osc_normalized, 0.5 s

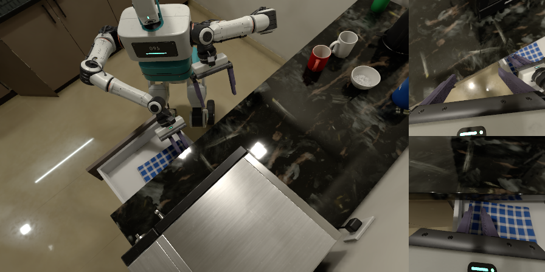R 593 146 837, 54 39 -74, 59 -81 0, 25. L 427 299 1036, 38 18 -91, 42 -91 0, 128. Camera 1028 339 1900, -44 -9 -89, -4 100 -9

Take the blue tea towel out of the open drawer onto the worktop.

[0.292, 0.177, -0.216, 0.000, 0.000, 0.000, 0.61, 0.000, 0.000, 0.000, 0.000, 0.000, 0.000, -1.00]
